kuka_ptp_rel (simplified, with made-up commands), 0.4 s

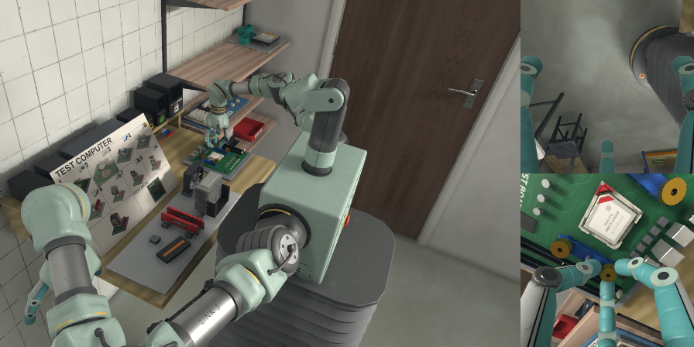R joints 93 55 -122 58 -94 78 155, 531 -537 50, 0 0 -100, 100 2 0, 18, tips 0 -17 146, 15 9 147, -14 9 147. L joints 139 81 -114 119 -123 138 -85, 329 427 308, 0 0 -100, 30 -95 0, 142, tips 0 82 147, 71 -41 147, -71 -41 147. Torso joints 371. Base. Camera -89 765 1011, 24 -76 -60, -92 -38 12

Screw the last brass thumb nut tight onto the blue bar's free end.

R: PTP_REL {A1 0.20, A2 -0.11, A3 -0.16, A4 -0.23, A5 0.03, A6 0.49, A7 -47.73}
R: GRIP(23.2)
R: SET_thumb({thumb_x 0.0, thumb_y -1.3, thumb_z 0.0})
R: SET_index({index_x 1.4, index_y 0.9, index_z 0.4})
R: SET_middle({middle_x -2.8, middle_y 1.4, middle_z -0.8})
L: PTP_REL {A1 -0.05, A2 -0.06, A3 0.00, A4 -0.06, A5 0.04, A6 -0.06, A7 0.03}
